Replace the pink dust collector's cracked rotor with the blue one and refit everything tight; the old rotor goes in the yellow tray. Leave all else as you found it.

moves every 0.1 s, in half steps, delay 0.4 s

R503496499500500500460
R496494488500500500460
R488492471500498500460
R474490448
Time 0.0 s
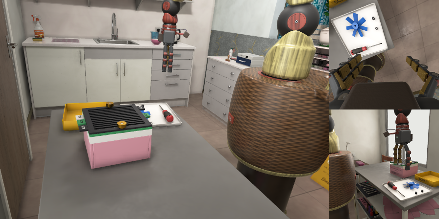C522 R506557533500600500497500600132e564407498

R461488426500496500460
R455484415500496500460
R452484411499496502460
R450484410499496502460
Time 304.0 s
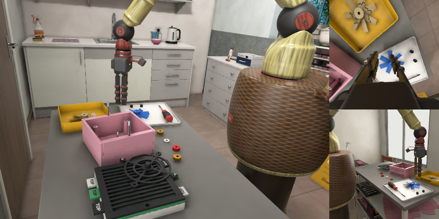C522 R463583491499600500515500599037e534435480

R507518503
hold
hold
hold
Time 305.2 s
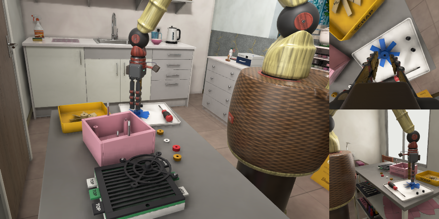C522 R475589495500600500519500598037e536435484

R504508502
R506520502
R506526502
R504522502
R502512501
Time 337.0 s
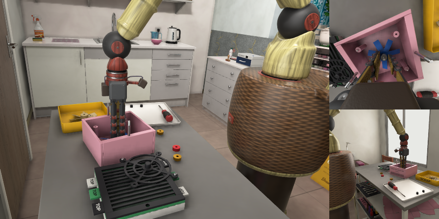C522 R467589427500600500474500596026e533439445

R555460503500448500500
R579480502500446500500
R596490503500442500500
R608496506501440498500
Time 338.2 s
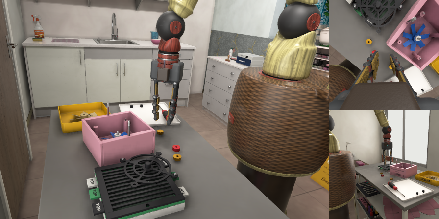C522 R507574429499600500403499523035e559415448

R506550502500466500500
R503524503
R505504504499496502500
hold
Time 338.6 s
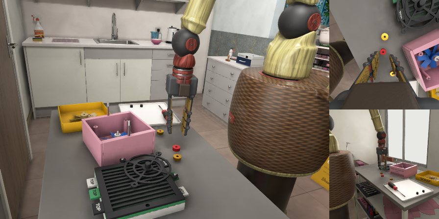C522 R517586429500600500402500479035e556421445

R504496502
R502498501
R504510502
R506522502
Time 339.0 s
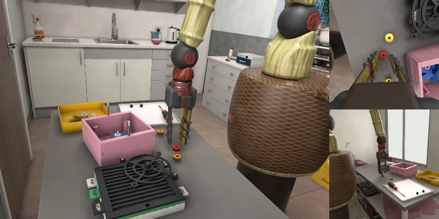C522 R517593430500600500407500464035e553426443

R506526502
R502522501
hold
R504502502
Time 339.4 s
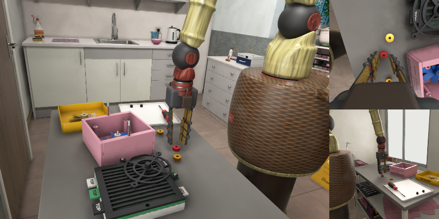C522 R518594430500600500407500464035e552427443

hold
R503496503500500500487
R501496503
hold
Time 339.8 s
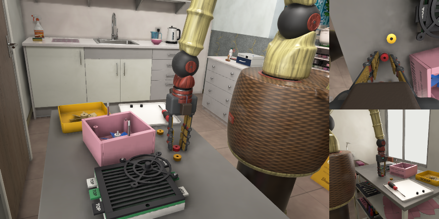C522 R518600430500600500407500464035e549431442

hold
hold
hold
hold
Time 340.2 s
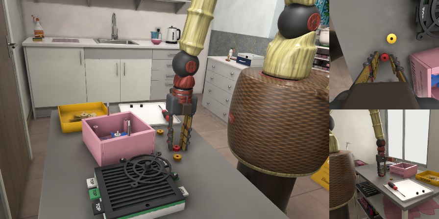C522 R518599430500600500407500464035e549431442

hold
R502476501500494500500
R502452501500486500500
R502424501498472499500
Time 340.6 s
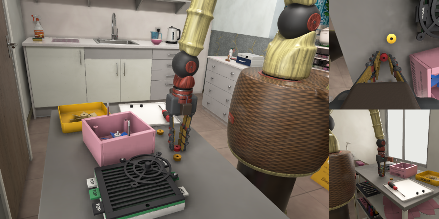C522 R518600430500600500407500464025e549431442

R499408502498460499500
R487408501500454500500
R471422501500454500500
R452442500501454498500
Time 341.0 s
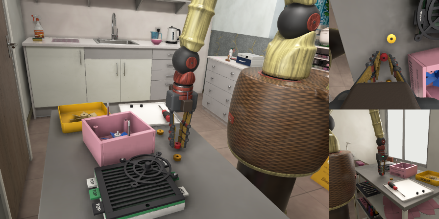C522 R518595430500600500408500460025e552427443

R433460500501452498500
R414478499500452500500
R400490500500452500500
R396494500499450502500
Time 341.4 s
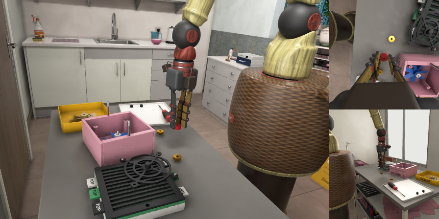C522 R515577429500600500426500433025e562415447

R394496500499452502500
R399496499499454502500
R405496500499456502500
R424496501499464502500
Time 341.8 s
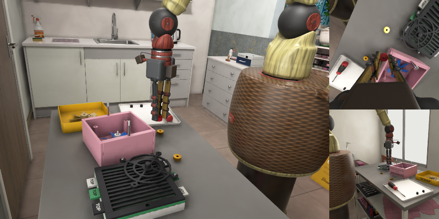C522 R497571429501600500455501411025e555417448

R448496500500474504500
R476496501500486504500
hold
R504496502
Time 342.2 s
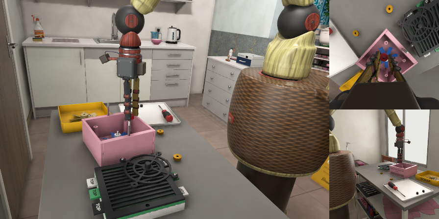C522 R474571428502600500488500401025e543425448

hold
R501500503
R499510502
R501522503
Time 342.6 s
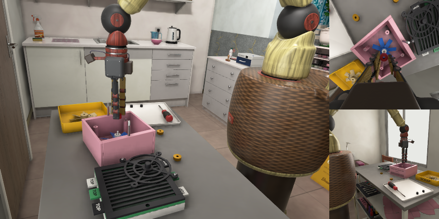C522 R467571427500600500501500400025e540428447

R502532501
R502536501
R504534502
R504526502
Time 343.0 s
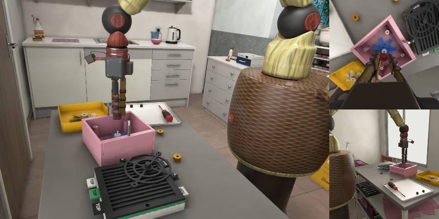C522 R467572427500600500501500400025e539428447

R501512503
R503502503
hold
hold
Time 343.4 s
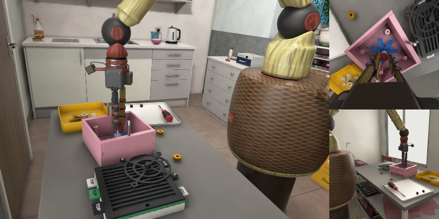C522 R467581427500600500501500400025e536433446

hold
R502500501
R502504501
R502506501
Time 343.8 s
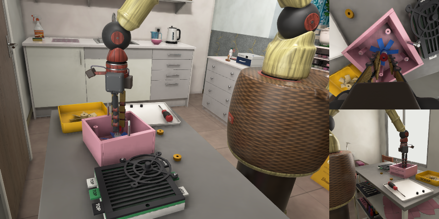C522 R467583427500600500501500400025e535435446

R501506503
R501506503
R503496503
hold
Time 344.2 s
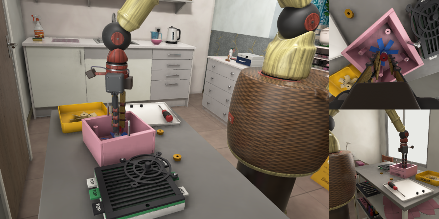C522 R467583427500600500501500400025e535435446

hold
hold
hold
R502496501
